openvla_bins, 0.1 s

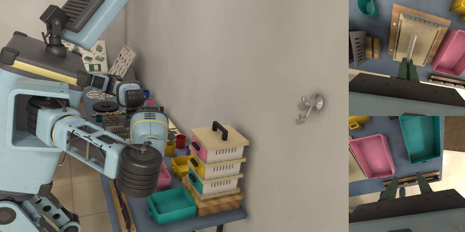R -102 193 1028, -7 92 40, 35 39 -85, 48. L -183 113 1295, -8 91 40, 35 40 -85, 4. Base. Camera 738, 6 -91 -40

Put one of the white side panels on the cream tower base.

128 128 128 128 128 128 113 134 138 116 128 128 128 0 128 128 128
